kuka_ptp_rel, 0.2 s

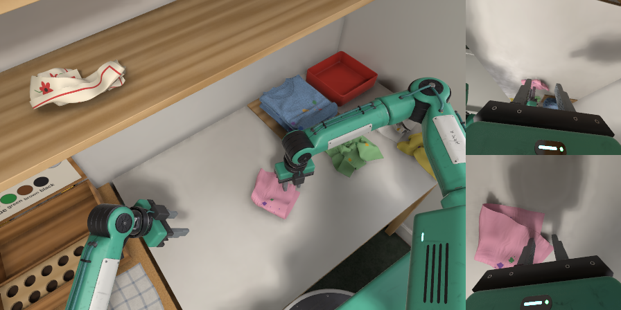R joints 93 35 -99 113 90 -82 -85, 509 -111 16, 0 0 -100, -30 -95 0, 36. L joints 78 66 -63 110 115 -81 -42, 526 262 160, 2 -57 -82, 100 5 -1, 50. Torso joints 475. Base. Camera 134 279 938, 52 -26 -81, -53 -84 -7

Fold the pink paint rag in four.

R: PTP_REL {A1 -0.12, A2 0.21, A3 -0.04, A4 0.33, A5 -0.51, A6 0.32, A7 -0.02}
R: GRIP(38.5)
L: PTP_REL {A1 0.00, A2 -0.08, A3 -0.02, A4 -0.12, A5 -0.02, A6 -0.03, A7 -0.03}
